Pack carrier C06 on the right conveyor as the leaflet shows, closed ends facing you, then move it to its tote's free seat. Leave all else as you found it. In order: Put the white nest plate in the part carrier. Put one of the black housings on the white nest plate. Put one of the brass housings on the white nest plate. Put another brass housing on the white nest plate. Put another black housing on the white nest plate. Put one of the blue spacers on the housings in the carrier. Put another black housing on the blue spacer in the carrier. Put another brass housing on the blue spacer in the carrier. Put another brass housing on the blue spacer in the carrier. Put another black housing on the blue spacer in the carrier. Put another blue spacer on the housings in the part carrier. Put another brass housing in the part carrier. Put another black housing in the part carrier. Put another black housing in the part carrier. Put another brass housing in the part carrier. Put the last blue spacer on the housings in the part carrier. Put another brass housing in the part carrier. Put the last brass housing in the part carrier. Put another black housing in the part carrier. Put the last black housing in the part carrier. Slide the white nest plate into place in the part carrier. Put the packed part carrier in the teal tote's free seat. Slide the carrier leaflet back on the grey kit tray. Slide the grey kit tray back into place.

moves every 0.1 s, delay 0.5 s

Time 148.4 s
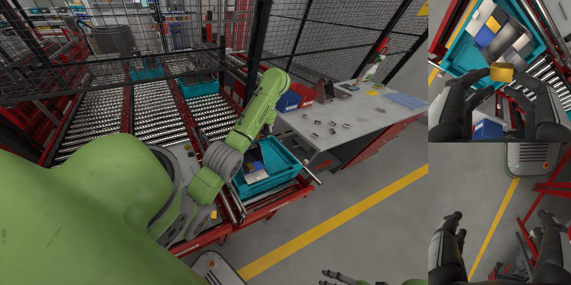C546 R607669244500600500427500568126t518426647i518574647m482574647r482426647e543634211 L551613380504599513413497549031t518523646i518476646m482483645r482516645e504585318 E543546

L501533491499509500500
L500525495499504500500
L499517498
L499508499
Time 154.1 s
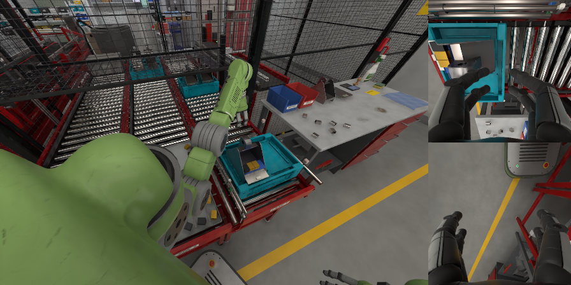C546 R607668244500600500427500568126t518426647i518574647m482574647r482426647e544633210 L527616405508600504466499594035t518525647i518474647m482475647r482525647e494579335 E543546

L449530503499501502500
L450533502499501502500
L453535500500501502500
L456538499500501503500
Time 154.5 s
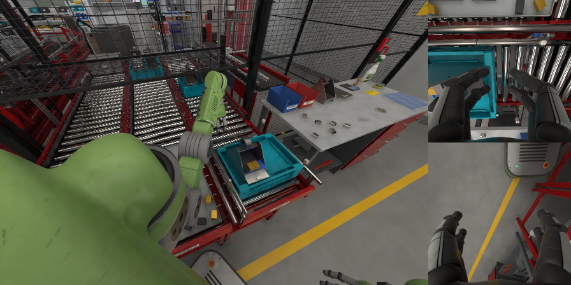C546 R608668244500600500427500568126t518426647i518574647m482574647r482426647e544633211 L506626408508600504466499594035t518525647i518474647m482475647r482525647e483588334 E543546

L458540498499501503500
L464541497
L471539498500501502500e490514499
L480535498
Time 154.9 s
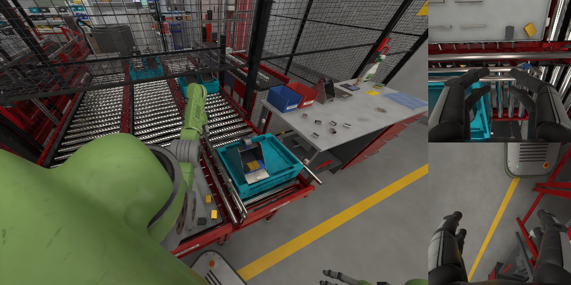C546 R608668244500600500427500568126t518426647i518574647m482574647r482426647e544633211 L480642410505600502467500595035t518525647i518474647m482475647r482525647e474595334 E543546

L488529499501500502500
L495521499
L499513498
L500507498
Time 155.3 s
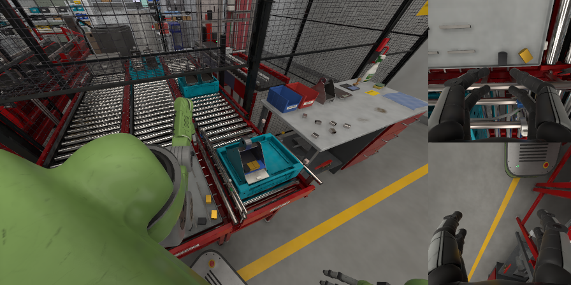C546 R608668244500600500427500568126t518426647i518574647m482574647r482426647e544633211 L462660410503600500469501595035t518525647i518474647m482475647r482525647e467603333 E543546

hold
hold
hold
hold
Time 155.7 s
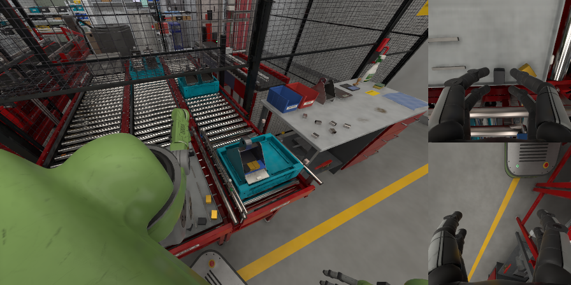C546 R608668244500600500427500568126t518426647i518574647m482574647r482426647e545633210 L456673410501600500469500595035t518525647i518474647m482475647r482525647e465608333 E543546

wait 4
L501506498500501500500
L501513498
L501518498
L500518499500500500500
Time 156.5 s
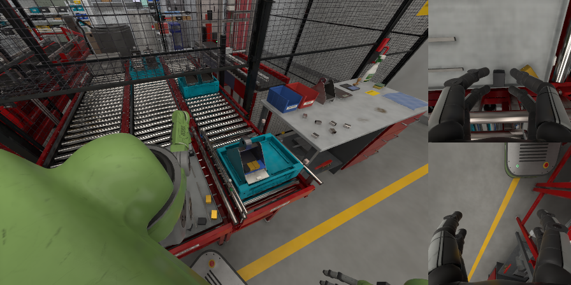C546 R608668244500600500427500568126t518426647i518574647m482574647r482426647e544633211 L455676410500600500469500595035t518525647i518474647m482475647r482525647e465609333 E543546

L500514499
L500508499t500497500i500503500m500503500r500497500
L500503498t500491500i500508500m500508500r500492500
Lt500498500i500502500m500502500r500498500
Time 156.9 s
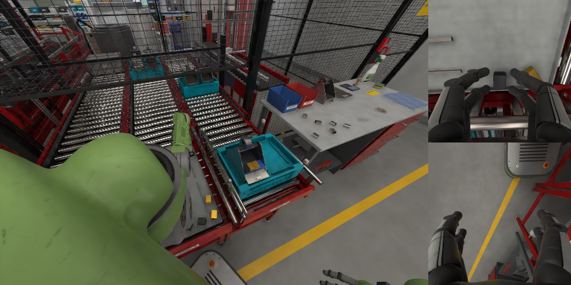C546 R608668244500600500427500568126t518426647i518574647m482574647r482426647e544633211 L456680410500600500470500595035t518525647i518474647m482475647r482525647e465610333 E543546

Lt500495498i500508498m500508498r500492498
Lt500497500i500503500m500500499r500500499
Li500504500r500499500
Lt500497501i500503501r500501500
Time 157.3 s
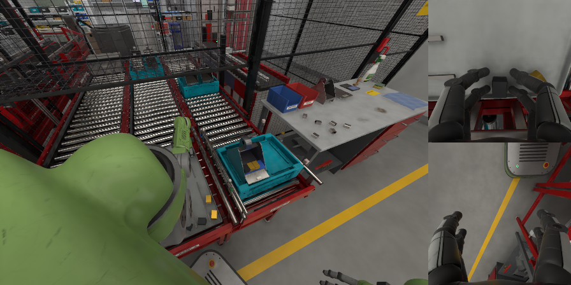C546 R608668244500600500427500568126t518426647i518574647m482574647r482426647e544633210 L456686410500600500470501595032t518524647i518476647m482476647r482524647e465613334 E543546

L500499499t500499499i500502499m500504499r500497499
Lt500496498i500508497m500510497r500490497
Lt500492496i500513494m500516495r500484495
Lt500492497i500513495m500517495r500483495
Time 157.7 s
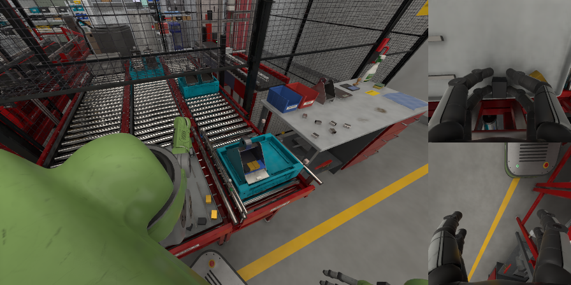C546 R608668244500600500427500568126t518426647i518574647m482574647r482426647e544633211 L456686410500600500470500595019t518517646i518482646m482479646r482521646e465613334 E543546

Li500508497
hold
Lt500501500i500498501m500512496r500488496
Lt500507503i500491504m500503499r500497499
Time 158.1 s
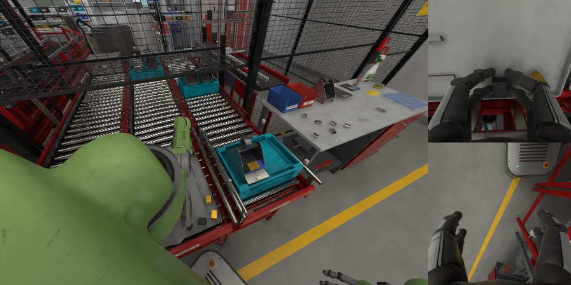C546 R608668244500600500427500568126t518426647i518574647m482574647r482426647e544633211 L456686410500600500470500595011t518514645i518487645m482480646r482521646e465613334 E543546

Lt500507502
Lt500501501i500498501m500510497r500490497
Lt500494497i500508496m500516494r500484494
Lt500492497i500510495
Lt500495498m500516494r500484494
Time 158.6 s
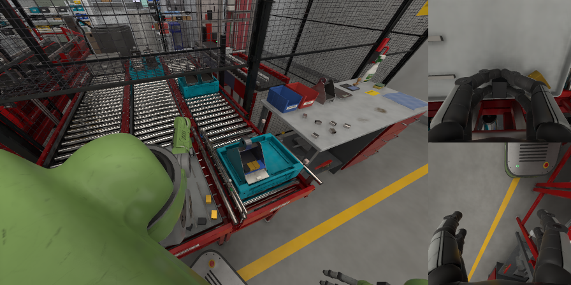C546 R608668244500600500427500568126t518426647i518574647m482574647r482426647e544633211 L456686410500600500470500595000t518509643i518495642m482480646r482520646e465613334 E543546

Li500503499
Lt500502501i500498501m500512496r500488496
Lt500507502i500491503m500503499r500497499
Li500491503
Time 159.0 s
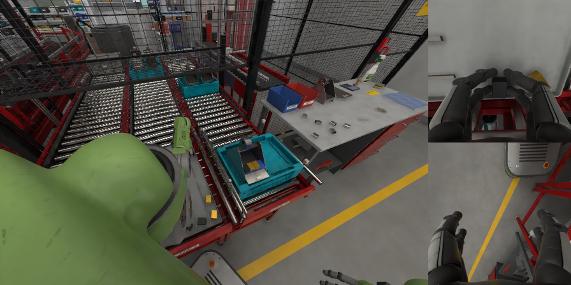C546 R608668244500600500427500568126t518426647i518574647m482574647r482426647e544633211 L456686410500600500470500595006t518512645i518490644m482480646r482520646e465613334 E543546

Lt500501500i500498501m500510497r500491497
Lt500494498i500508497m500516495r500484495
Lt500493497i500510496m500516494r500484494
Lt500495498
Li500503499
Lt500501501i500498501m500511496r500488496
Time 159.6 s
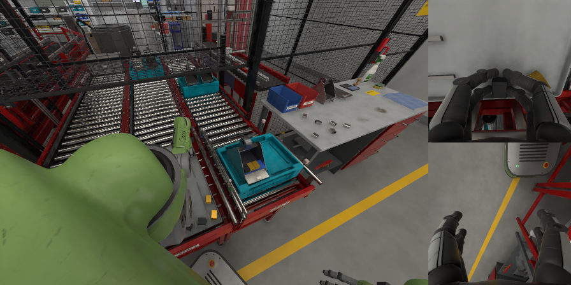C546 R608668244500600500427500568126t518426647i518574647m482574647r482426647e544633211 L456686410500600500470500595009t518514645i518489644m482480646r482521646e465613334 E543546

Lt500507503i500490504m500503499r500496499
hold
Lt500501500i500498500m500510497r500491497
Lt500494497i500509496m500516494r500484494
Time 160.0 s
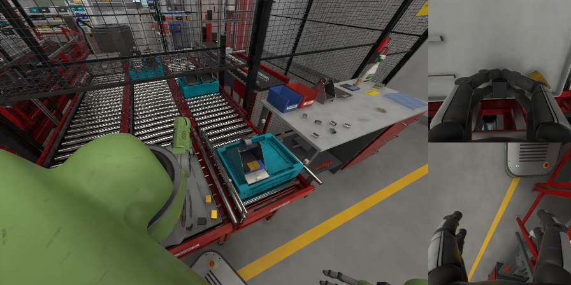C546 R608668244500600500427500568126t518426647i518574647m482574647r482426647e544633211 L456686410500600500470500595000t518509643i518495641m482481646r482520646e465613334 E543546

Lt500493497m500517494
hold
Li500503499
Lt500501501i500498501m500512497r500488497
Lt500507503i500490504m500503500r500497500
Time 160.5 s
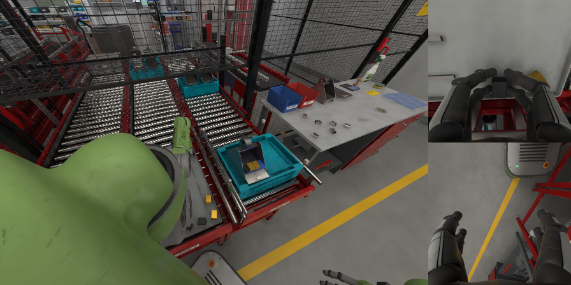C546 R608668244500600500427500568126t518426647i518574647m482574647r482426647e544633211 L456686410500600500470500595011t518514645i518487645m482479646r482520646e465613334 E543546

Lt500505502i500493503m500506499r500494499
Lt500499500i500501500m500513496r500487496
Lt500493497i500509496m500517494r500483494
Lm500516494r500484494
